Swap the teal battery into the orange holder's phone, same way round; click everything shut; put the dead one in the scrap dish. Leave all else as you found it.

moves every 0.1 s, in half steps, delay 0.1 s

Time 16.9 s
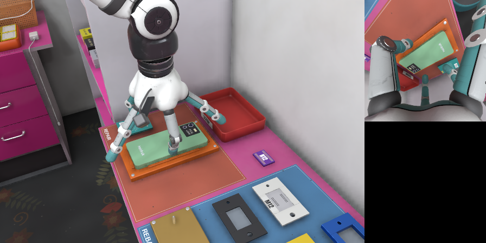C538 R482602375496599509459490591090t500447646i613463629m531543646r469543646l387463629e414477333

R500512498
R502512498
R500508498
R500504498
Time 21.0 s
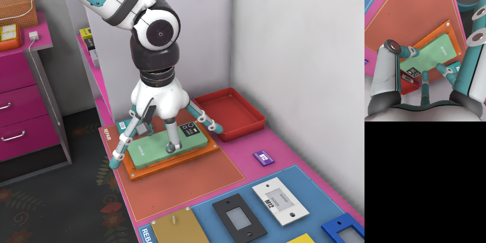C538 R483607375496599509459490591054t500466642i611464630m521529642r479529642l393465634e416478334

Rl496499496
Rl496499496
Ri503499497
hold
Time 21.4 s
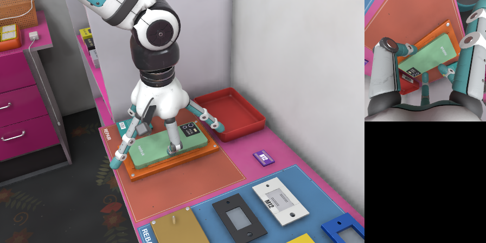C538 R483607375496599509459490591064t500460642i610464632m523532642r477532642l389464631e416478334

hold
hold
Rt500497504m502502504r498502504
Rt500494505i502500498m504505505r496505505
Rt500491504m505507504r495507504
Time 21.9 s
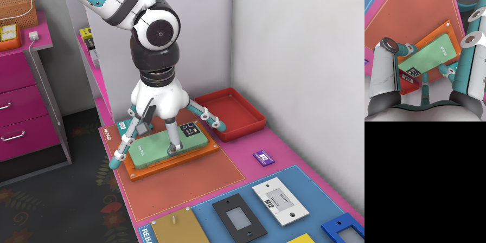C538 R483607375496599509459490591068t500458644i611463630m525534644r475534644l387463629e416478334

Rt500490502m506508502r494508502
Rt500493500i503499497m504506500
hold
hold
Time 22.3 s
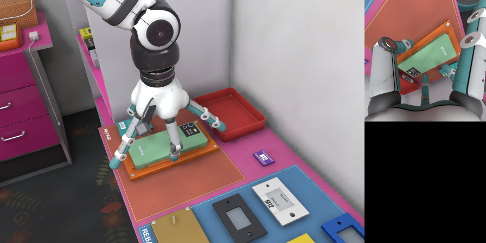C538 R483607375496599509459490591088t500448647i611464631m530542647r469542647l387463629e416478334

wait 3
R500498498
R500496498
R500494498
R500490498
R498488498
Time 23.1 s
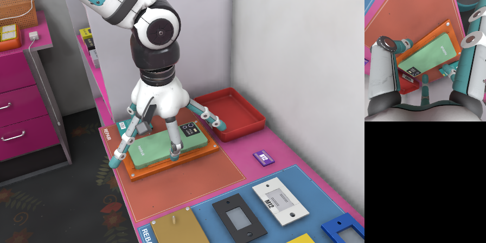C538 R483606375496599509459490591090t500447646i612464630m531543646r469543647l387463629e416478334

R497486496
R497484496
R499484496
R500486498
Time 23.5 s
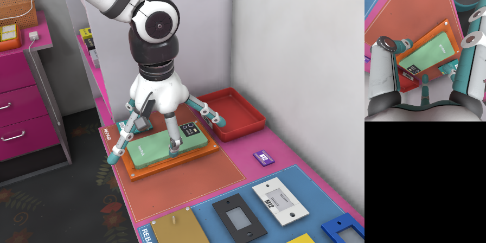C538 R482603375496599509459490591090t500447646i612464630m531543646r469543647l387463629e414477333

hold
hold
hold
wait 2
R500504498
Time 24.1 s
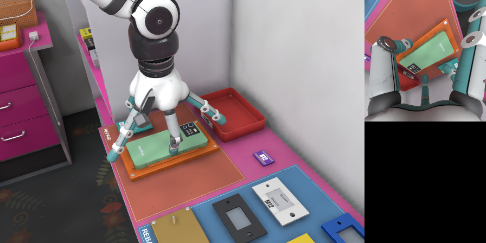C538 R483602375496599509459490591090t500447646i612464630m531543646r469543647l387463629e414477333

R500510498
R500514498502500502500
R498514498
R498512498
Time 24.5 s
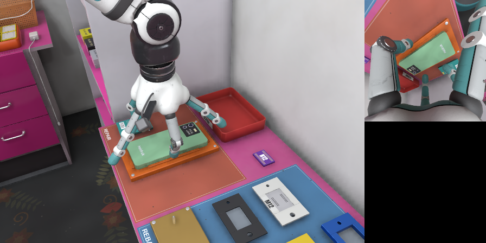C538 R483605375495599510459489591090t500447646i612464630m531543646r469543647l387463629e415477333

R498508498
hold
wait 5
R500500498
hold
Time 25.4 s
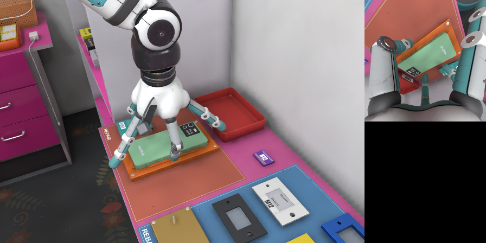C538 R483606375495599510460489591090t500447646i612464630m531543646r469543647l387463629e416478334

hold
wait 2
R498500498
hold
hold
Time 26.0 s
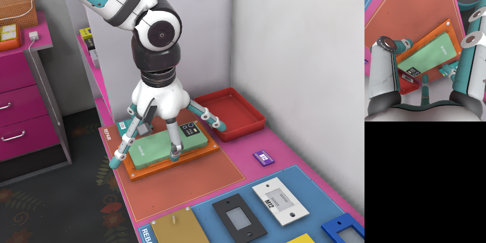C538 R483607375495599510460489591090t500447646i612464630m531543646r469543647l387463629e416478334

R499498496
hold
hold
R500500498
hold
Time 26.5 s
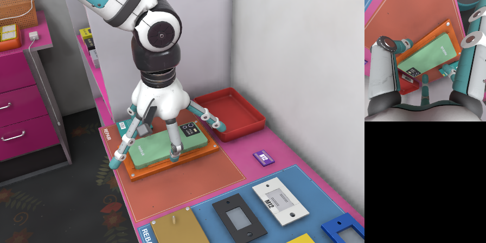C538 R483607375495599510460489591090t500447646i612464630m531543646r469543647l387463629e416478334

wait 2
Rt500503500i501500499m498497500r502497500
Rt500507500m496494500r504494500
Rt500510498m494492498r506492498
Rt500506498m498497499r502497499
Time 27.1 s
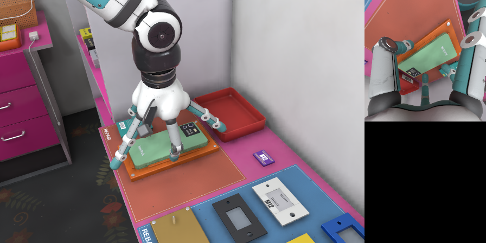C538 R483607375495599510460489591081t500452646i611464631m529539646r471539647l387463629e416479334

Rt500509498i501500499m495493498r505493498l502501502
Rt500503498i502499498m498497498r502497498l500500501
Rt500505499i502499498m496495499r504495499
Rt500514495i500499500m492489496r508489496l504501504
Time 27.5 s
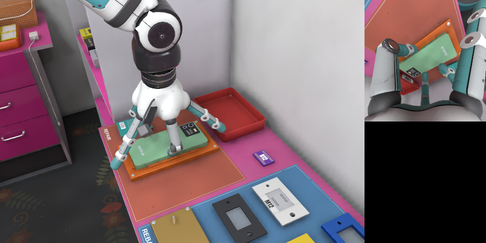C538 R483607375495599510460489591065t500460644i611464631m524533644r476533644l387464629e416479334

Rt500500499i502499498m500500499r500500499l501500500
Rt500505498i500500499m497496498r503496498l501500500
Rt500492501i502500498m504505500r496505500l497499497
Rt500501499i500501500m500499499r500499499l497499497
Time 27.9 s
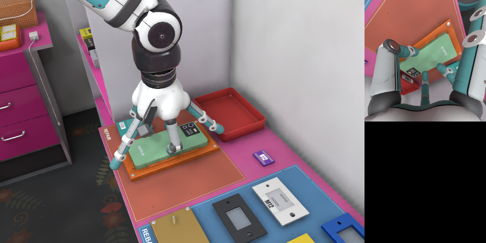C538 R483607375495599510460489591054t500466642i611464631m521529642r479529643l392465634e416479334

Rt500507496i495502504m496495496r504495496l499500499
Rt500497500i501499499m502502500r499502499l497499498
Ri502499498m503504501l497499498
hold
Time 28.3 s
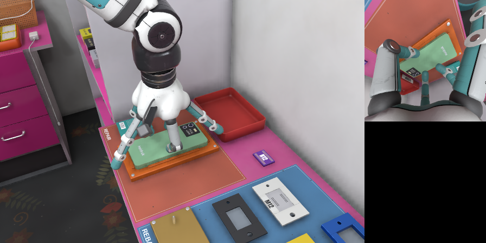C538 R483607375495599510460489591053t500465640i610464631m521528641r479528640l391465633e416479334

Rr498503501l497499497
hold
Rl497499497
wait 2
R497502507t500497503m502503503r498502503l497499497
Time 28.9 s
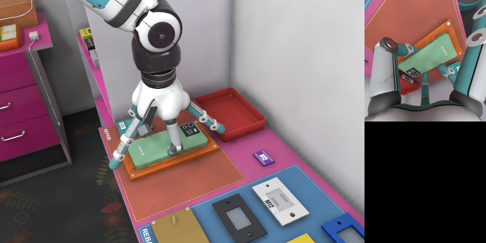C538 R483607375495599510460489591063t500460642i613463629m524532642r477532642l389464631e416479334

R497504515500502498500t500494505m504505505r496505505
R497506525t500491504m505507504r495507504
R495506529t500490502m506508502r494508502
R495506525
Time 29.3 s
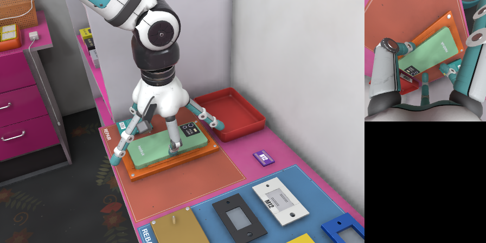C538 R482608379496599510460489591078t500453646i613463629m528538646r472538646l389464631e417479336

R498504519
Rm501502500
R498498502
hold
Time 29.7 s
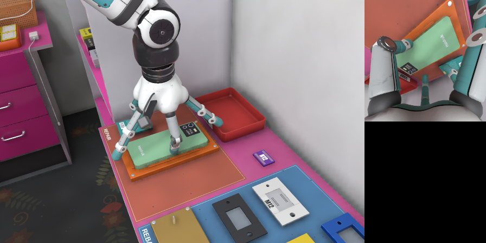C538 R482609383496599510460489591089t500447647i613463629m531543647r469542646l389464631e418481338

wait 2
R497504496
R497510496
R498516498498500500500
R500516498
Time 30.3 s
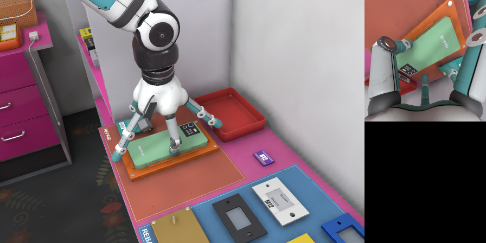C538 R482611383496599510460489591089t500447647i613463629m531543647r469542646l389464631e418481338

R500512498
R500508498
R498504498
hold
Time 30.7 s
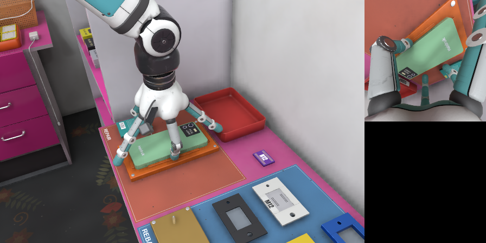C538 R482614383496600509460490591090t500446647i613463629m531543647r469542646l389464631e420482339

hold
hold
Rt500502500
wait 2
Rt500501500m498497500r502497500l499499499
Rt500500501m496494500r504495500
Rt500500501m494492498r506492498
Rt500501500m498497499r502498499l499500499
Rt500511498i498501502m497495499r503495499l501501501
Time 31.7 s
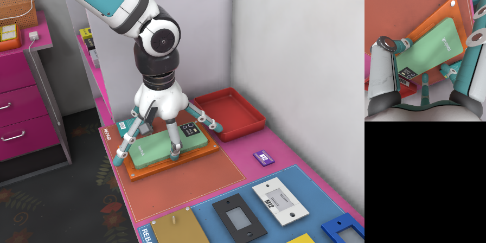C538 R482614383496600509460490591083t500446647i613463629m528538646r472538646l388463630e419482340

Rt500525493i496501504m491487496r509487496l503501503
Rt500538486i494502505m483478491r516477491l505502504
Rt500539484i494502505m483476489r517476489l506502505
Rt500542483i494502505m482472487r518472487l506502505
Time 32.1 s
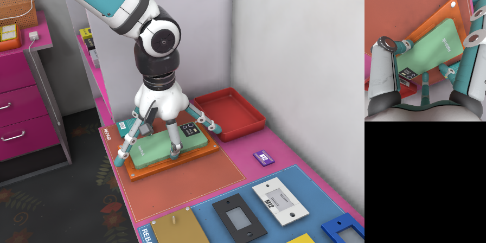C538 R482614383496600509460490591074t500449646i610464632m524535645r476535645l391465633e420482339

Ri494502505m485471487l506502505
Ri494502504r515471486l506502504
Ri494502504m486471486l503501502
Ri494502504l502501501
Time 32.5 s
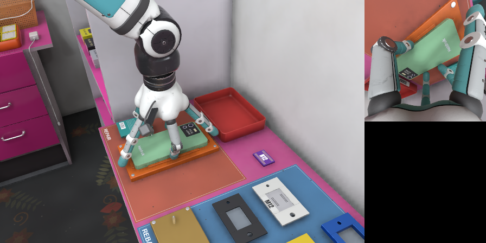C538 R482614383496599509460490591072t500450646i602467638m522535646r478535646l399467639e420482339

Ri493502504m486470486r514470486l504501502
hold
Ri495502503m487470486l505502503
Ri495502502r513470486l505502503
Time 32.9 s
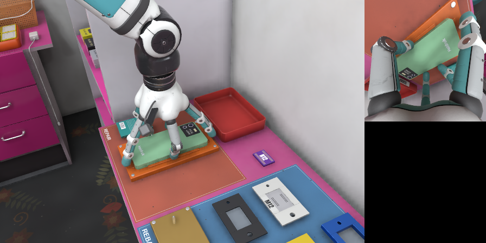C538 R482614383496599509460490591072t500450646i595469642m522535646r478535646l403468641e420482339

hold
Ri497501501m488469486r513469486
R498498500
R498496500
R498494500m489469486r511469486l501500500
R498492500
R498490500
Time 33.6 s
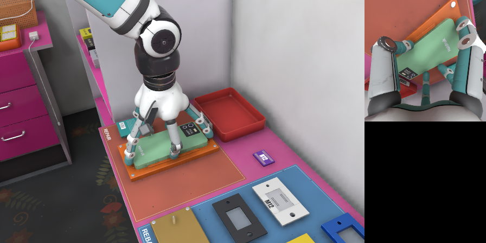C538 R482614383496599509460490591072t500450646i589471645m522535646r478535646l409470644e420482339

R498488500m490469486l502501501
R498486500
R498484500
R498486500m491469486r509469486
R500492498
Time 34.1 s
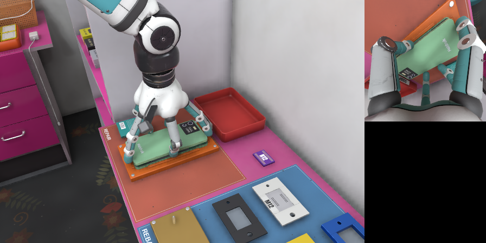C538 R482612383496600509460490591072t500450646i589471645m522535646r478535646l409471644e419482339

R502492498
R500488498m492468486
R498486498
R497486496m493468486r508468486
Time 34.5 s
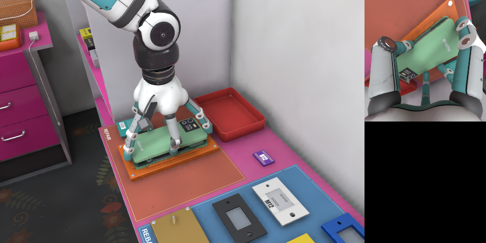C538 R482611383496600509460490591072t500450646i589471645m522535646r478535646l409471644e418481339

R501486494
R504488489
R508486478
R513484463m494468486r506468486
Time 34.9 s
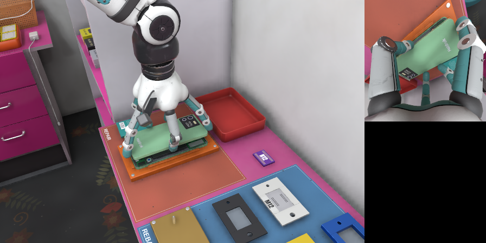C538 R482608382496600509460490591072t500450646i589471645m522535646r478535646l409471645e417480338

R520484447
R528488432
R531496427m495467486
R531504427
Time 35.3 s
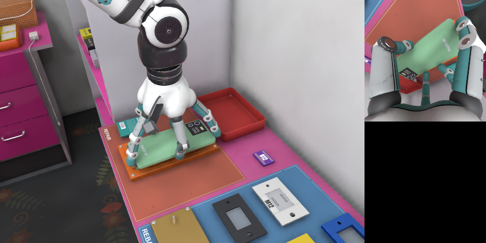C538 R487605372496599509460490591072t500450646i589471645m522535646r478535646l409471644e417479333

R527516438t500541484m496467486r505468486
R521526449
R513532463
R510534476m497467487r504467487
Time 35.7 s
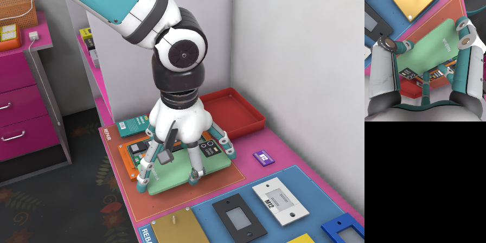C538 R492609359496599509460490591072t500450646i589471645m522535646r478535646l409471644e422480328

R505530485
R502522491
R499516494m498467486r503467486
R497510496
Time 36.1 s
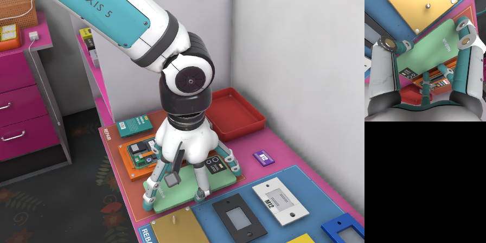C538 R494615355496599509460490591072t500450646i589471645m522535646r478535646l409471645e426483328

R500506498
Rm499467486r502467486
R498502498
R498500498
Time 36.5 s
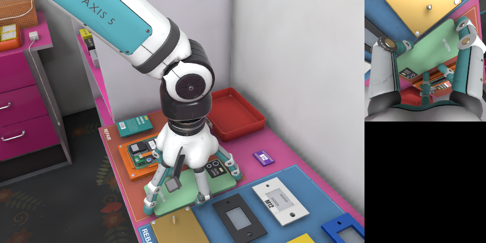C538 R494617355496600509460490591072t500450646i589471645m522535646r478535646l409471645e427484328

Rm500467486r501467486
hold
Rm501466486r500467486
Rt500522495m496483495r504484495l501500500
R498498498t500501500m500501500r500500501l500500501
R498496498t500499500l500500501
Rm501501500r499501500l501500500
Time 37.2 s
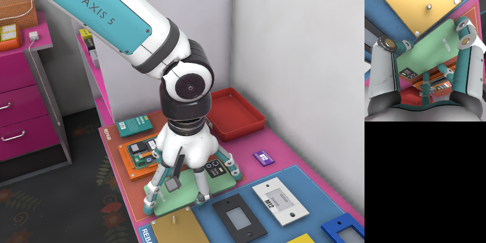C538 R494617355496600509460490591073t500449646i589471645m522535646r478535646l409471644e427484328

R500494498t500499500l501500500
R500494498t500499500m502501500r498501500
R500492498t500495500i501499499m504504500r496504500l498499499
R500488498i511496494m507507500r493507500l489496493
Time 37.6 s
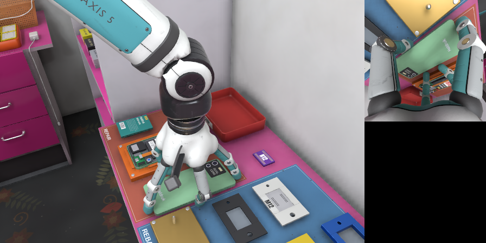C538 R494617355496600509460490591076t500448646i589471645m523536646r477536646l409471645e426484328

R500486498t500497500i516495491m507506500r493506500l487496492
R500484498t500500501i514496491r495504500l487496492
R498488498t500502501i512496492m503502500r497502500l488496491
Ri509497493l491497492
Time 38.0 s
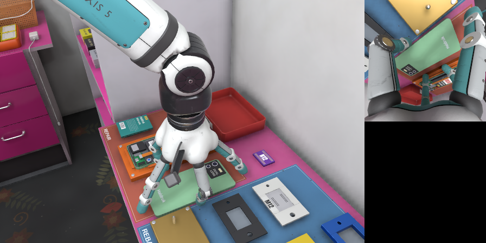C538 R494614355496600509460490591091t500444646i603467637m530542646r470542647l397467637e425483328

R497498496i507498494l495498495
hold
hold
R494492503t500504500m498497500r502497500l495499496
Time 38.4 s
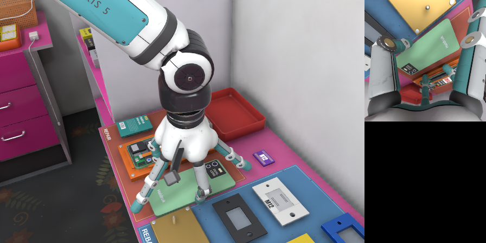C538 R494614355496600509460490591091t500446647i610464632m531543646r469543647l392465633e425482328

R487486509500500498500t500507500m496494500r504494500
R474478515500500490500t500510500i504498496m494492499r506492499l496499496
R462472524501500482500t500511495m494491494r507491494
R450472534500500480500t500511492m493491491r507490491l498499498
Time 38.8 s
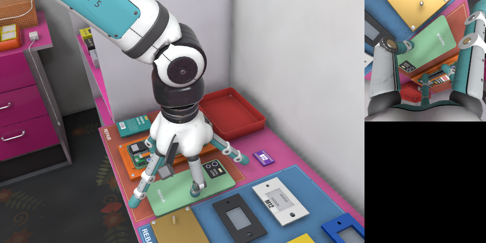C538 R492611357499600509460491591079t500452647i608465633m528538646r472538646l389464631e421480328

R443480542499500482500t500511488m494491489r506491489
R443496544495500495500t500510490m494492491r506492491
R445512543491500508500t500510494m494492495r506492495
R454522537491500516500m494491498r506492498
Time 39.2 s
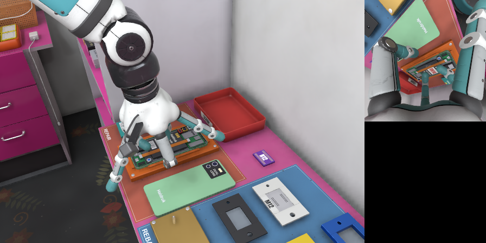C538 R481608366510599507459498591050t500467635i610464632m519527635r481527635l389464631e409474330

R463524530491500516500t500504499m494491499r506492499
R475520517494500511500t500503499m497495499r503495499
R485512509t500505500m497496500r503495500
R492504502t500506500m498497500r502497500
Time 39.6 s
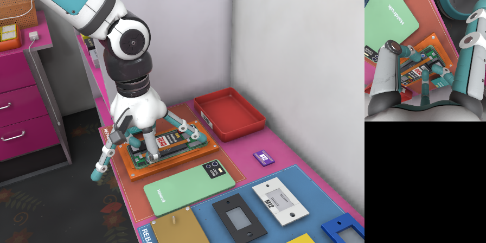C538 R473613373500600500460500591031t500474633i610464632m513518633r487518633l388464630e412477336

Rt500505500
Rt500502500m499500500
Rt500503498i502500498m497497498r503496498l500500499
Rt500501500i503499497m499499500r501499500l499499499
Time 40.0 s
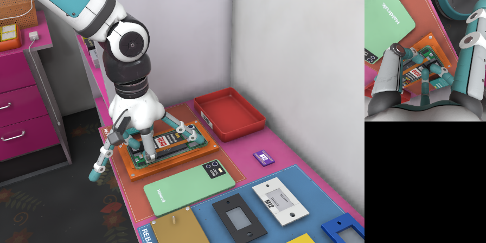C538 R472614373500600500459500591022t500480633i610464632m511515633r489515633l388464630e412477336

Rt500502499m499498499r501499499
Rt500505497i501500499m498496497r502497497l500500499
Rt500501501i504499496m501501501r499501501l498500498
hold
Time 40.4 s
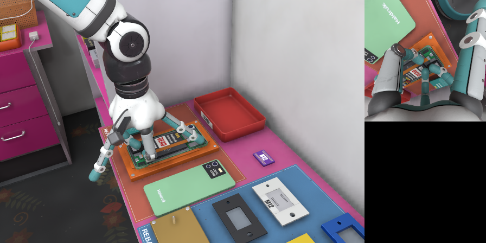C538 R472614373500600500459500591017t500482631i610464632m509513631r491513631l389464631e412477336

R498504498t500498502i504499496
R498508498500500498500
R498514500i504499496
R498516500i504499496
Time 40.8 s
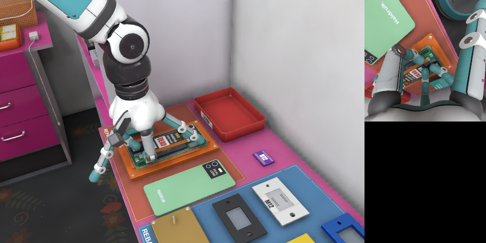C538 R472615373500600500459500591019t500482632i610464632m511514633r490514633l387464629e412477337

R500512498
R499506496
hold
hold
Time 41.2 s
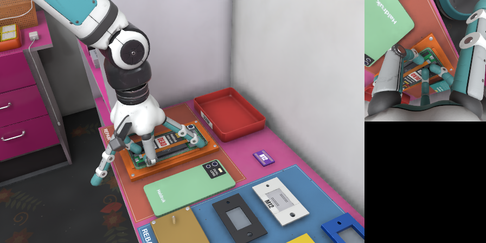C538 R472617373501600500459500591019t500482632i610465632m511515633r490514632l387464629e414478338

hold
R500502498t500503500i503499497m498497500r502498500
R500504498t500505500m497496500r503496500
Rm497496500
R497500496t500505500m497496500r502497501
R497500496t500504500m497496500r502497501
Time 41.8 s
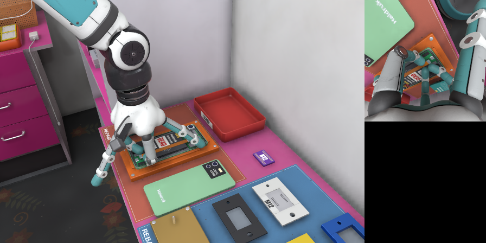C538 R472618373501600500459500591011t500486632i610465632m508511633r493511631l387464629e414478338

R497502496t500505500m497496500r499501501
Rt500501499i502499498m499498498r500500499
R499502496t500503497i500500499m498497496r501499498l503501503
Ri498500501r502498498l506502505
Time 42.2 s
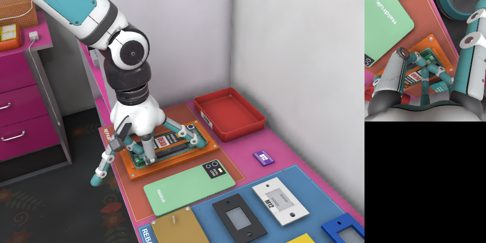C538 R472617373501600500460500591008t500489633i610464632m507511633r493510632l387464629e414478338

Ri497501502m498495497
Ri499500501l506502505
R498500498t500502499i501500499r502498499l506502504
Ri502499499l506502504
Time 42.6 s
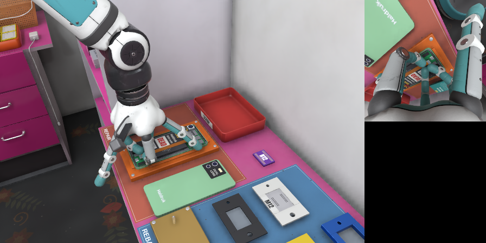C538 R472618373500600500460500591007t500489631i604466637m507511633r493509632l394466635e414478338

R498496498l505501504
R497492496i499500501
R499490496
R499486496
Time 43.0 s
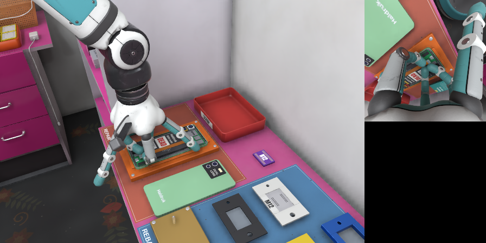C538 R472617373501600500460500591006t500489632i605466636m507510633r493509632l398467638e414478338

R498486498i501500499l500500499
R498488498t500503498l499500499
R500486498m498498498l500500499
R500486498i501500499l503501502
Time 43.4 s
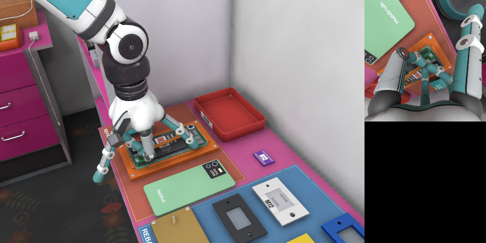C538 R471615373500600500459500591005t500489632i603466638m506509632r493509632l399467639e412477337

R500490498i501500499l504501503
Rl504501503
Ri502499499l503501502
hold
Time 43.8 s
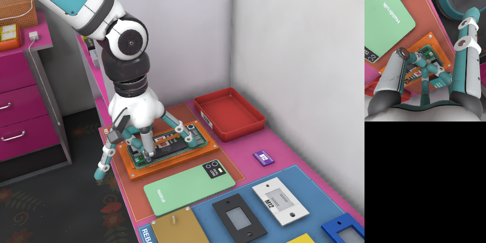C538 R472613373500600500459500591005t500490632i600468640m506509632r493509632l403468641e412476336

Rl498500498
Rl498500498
Ri502499498l497499498
Rl495498497
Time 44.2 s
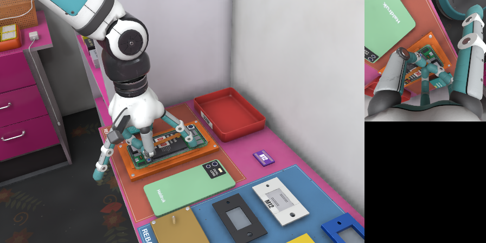C538 R472613373500600500459500591005t500490632i603467638m506509632r493509632l403469640e412476336

Rl495498497
Ri502500498
Ri502500498l498499498
Rl498499498
Ri502499498l498499498
Ri502499498l497499497
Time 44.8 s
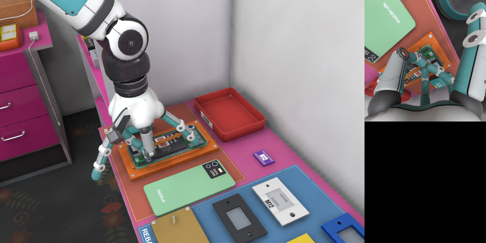C538 R472613373500600500459500591005t500490632i606466635m506509632r493509632l397466637e412477336

Ri502499498l496499497
Ri503499497l496499497
Ri503499497l495499496
Ri503499497
